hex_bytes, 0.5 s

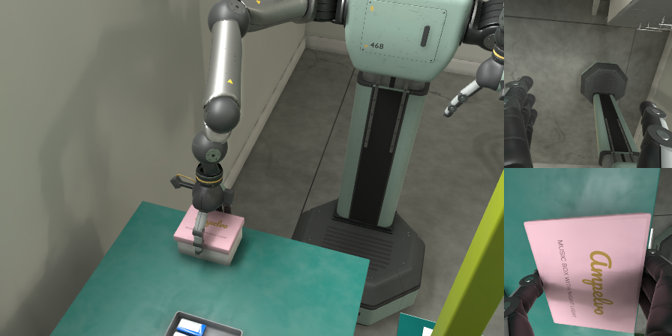R -103 942 810, -5 99 -16, 31 17 93, 98, tips 0 -59 145, 23 56 146, 0 56 147, -23 56 146. L 510 691 920, 0 100 0, -95 0 32, 126, tips 0 76 145, 23 -74 147, 0 -74 147, -23 -74 147. Camera 991, 0 67 74, 100 0 0

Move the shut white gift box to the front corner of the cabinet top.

B5077B6E17FF7FD7E358A8008008008008008008008008008008008008007FB801800800800000800800800800800800800800800800800800
